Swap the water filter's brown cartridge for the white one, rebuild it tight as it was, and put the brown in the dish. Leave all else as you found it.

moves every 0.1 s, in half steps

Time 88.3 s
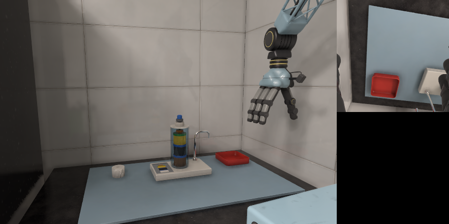C508 R600536455500600500407500464152t500408676i530590678m500590678r470590678e607402359

hold
R500494500
R500480500e500482500
R500462500e500464500
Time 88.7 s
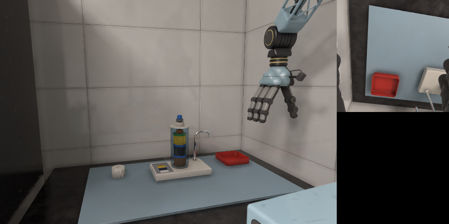C508 R600533455500600500407500464152t500408676i530590678m500590678r470590678e607401359

R500448500e500452500
R500446500e499452498
R500450500e499454498
R500460500e501456502
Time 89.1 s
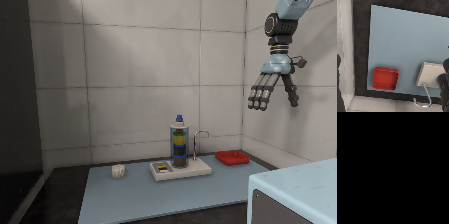C508 R600523455500600500407500464152t500408676i530590678m500590678r470590678e607392358

R500478500e502468507
hold
hold
hold
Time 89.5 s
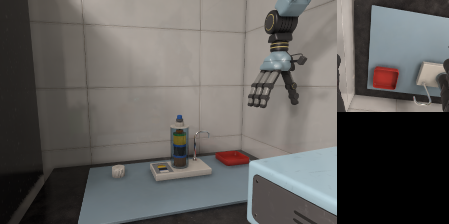C508 R600521455500600500407500464152t500408676i530590678m500590678r470590678e608388360

hold
hold
Ri500501500r500501500
Ri500508497r500508497
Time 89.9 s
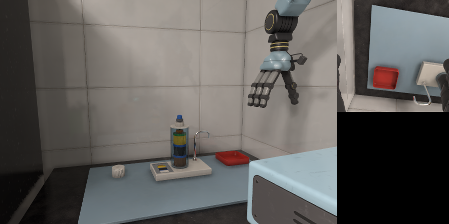C508 R600521455500600500407500464152t500408676i530591678m500590678r470591678e607388359

Ri500517491r500517491
Ri500528483r500528483
Ri500524485r500524485
Ri500518487r500518487
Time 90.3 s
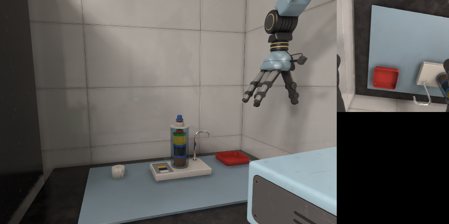C508 R600521455500600500407500464152t500407676i530616664m500590678r470616664e607388359

Ri500509493r500509493
hold
hold
R486500505t500503500m500498500
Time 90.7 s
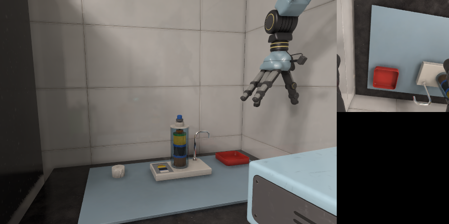C508 R600521455500600500407500464152t500407676i530624658m500590678r470624658e607388359

R470502511500502500500t500506500m500494500
R454504517500506500500t500509500m500491500
R447504521500512500500t500510500m500490500
R445504520500516500500t500510499m500490499
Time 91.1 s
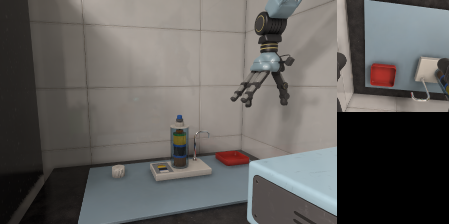C508 R591522459500600500405500470138t500418676i530623658m500579679r470623658e605389363

R447502521500520500500t500509499m500490499
R449504520499524502500t500507500m500490500
R452504518499528502500t500506500m500490500
R454502517501528502500t500506500m500489500
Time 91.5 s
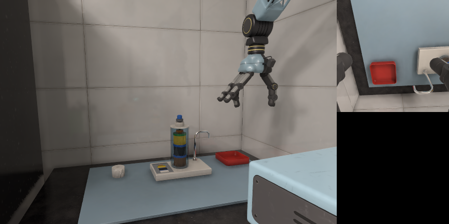C508 R581523463499600499401499487117t500426676i530623658m500567678r470623658e601391367

R454502517502528501500t500507500m500488500
R454502517500528500500t500508500m500488500
R454504519499530502500t500508500m500488500
R456504519499530502500t500509500m500488500
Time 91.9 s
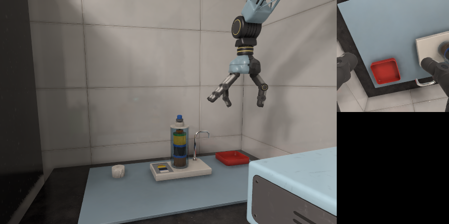C508 R571523467499600500400499507095t500434676i530623658m500552678r470623658e597392371

R454502517501528502500t500509500m500488500
R454502517502528501500t500509499m500488500
R454504519502528501500t500509500m500488500
R454504517500528500500t500509500m500490500
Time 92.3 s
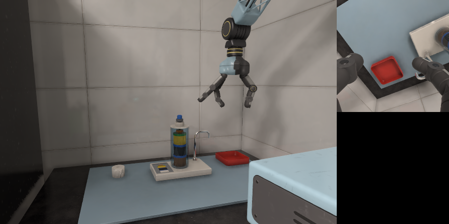C508 R563524470498600500403498525074t500443676i530623658m500540678r470623658e592394375

R454502519499528502500t500509500m500495500
R454502517501530502500t500510500m500497500
R454502517501530502500t500511500m500498500
R454502517502530501500t500512500
